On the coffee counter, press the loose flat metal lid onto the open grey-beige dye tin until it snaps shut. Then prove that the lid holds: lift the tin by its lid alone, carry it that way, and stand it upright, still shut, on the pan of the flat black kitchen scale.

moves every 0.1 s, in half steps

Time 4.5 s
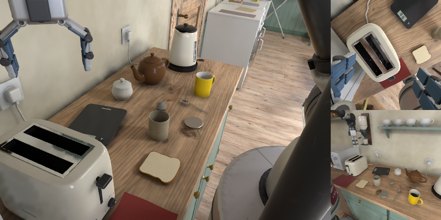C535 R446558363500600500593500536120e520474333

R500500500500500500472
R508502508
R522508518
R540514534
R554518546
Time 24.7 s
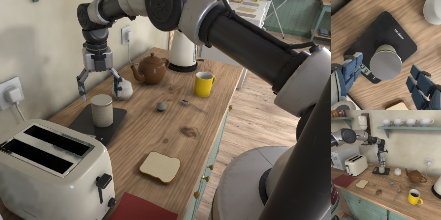C535 R452612432500600500593500536100e507523375

R514434486
R524436476
R530446468
R532460466
R528472470
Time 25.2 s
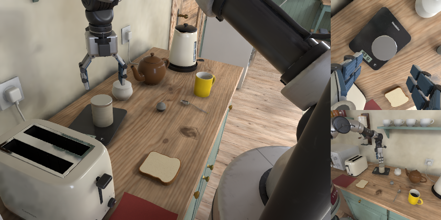C535 R458597426500600500593500536100e512506370

R522480478
R512488488
hold
hold
R500502500
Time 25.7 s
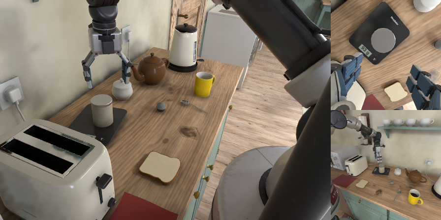C535 R460595423500600500593500536100e514501368

hold
hold
hold
hold
hold
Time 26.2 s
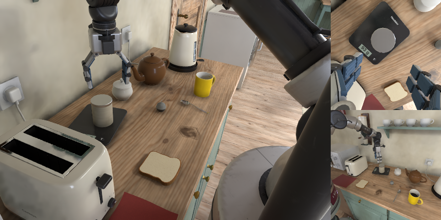C535 R461595423500600500593500536100e514501368

hold
hold
hold
hold
hold
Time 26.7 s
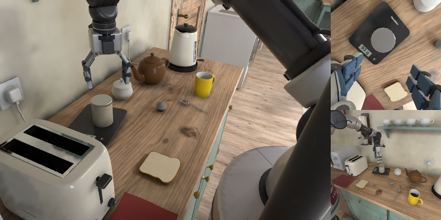C535 R461595423500600500593500536100e514501368

done
